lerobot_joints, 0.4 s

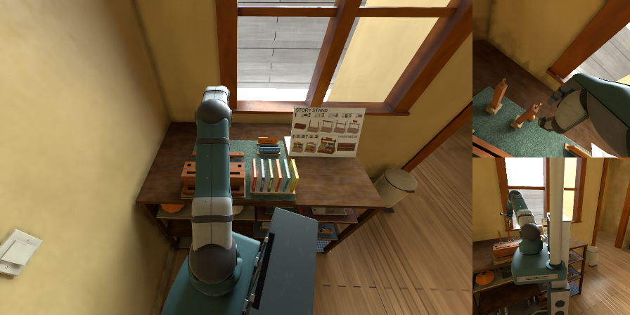R joints 69 51 64 29 8, 348 -682 243, 7 3 -100, 27 -96 -1, 18, tips 15 24 124, 15 70 126, 6 43 75. Torso joints 736. Base. Head -70 47. Camera -32 97 843, 23 -64 -73, -94 -34 0
{"j1.pos": 68.6, "j2.pos": 50.6, "j3.pos": 63.6, "j4.pos": 29.1, "j5.pos": 7.5, "grip.pos": 19, "thumb_x.pos": 14.9, "thumb_y.pos": 23.6, "thumb_z.pos": 124.1, "index_x.pos": 15.2, "index_y.pos": 70.0, "index_z.pos": 125.6, "middle_x.pos": 6.2, "middle_y.pos": 43.4, "middle_z.pos": 74.7, "t1.pos": 736.0, "forward.pos": 0.0, "left.pos": 0.0, "turn_left.pos": 0.0, "pan.pos": -69.9, "tilt.pos": 47.0}

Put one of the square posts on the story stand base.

{"j1.pos": 68.1, "j2.pos": 55.5, "j3.pos": 56.7, "j4.pos": 30.5, "j5.pos": 8.2, "grip.pos": 19, "thumb_x.pos": 14.7, "thumb_y.pos": 23.4, "thumb_z.pos": 124.1, "index_x.pos": 15.0, "index_y.pos": 70.3, "index_z.pos": 125.6, "middle_x.pos": 6.2, "middle_y.pos": 43.4, "middle_z.pos": 74.7, "t1.pos": 736.1, "forward.pos": -0.1, "left.pos": 0.0, "turn_left.pos": 0.0, "pan.pos": -69.9, "tilt.pos": 47.0}
